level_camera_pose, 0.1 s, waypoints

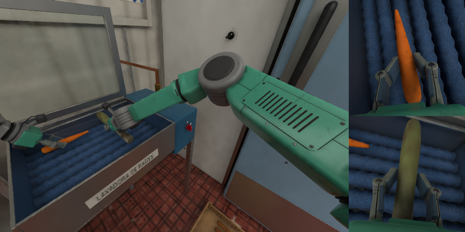R -301 382 510, -61 58 54, 67 0 75, 36. L -480 399 405, 41 79 46, 74 0 -67, 23. Base. Head -21 32. Camera 1262, 0 54 84, 100 0 0
R425596377439558554567500575036 L380600351541579546574500433023 B500500500 E500500

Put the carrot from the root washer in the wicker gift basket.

R436577373440559554567500575026 L383580346542579545573499432000
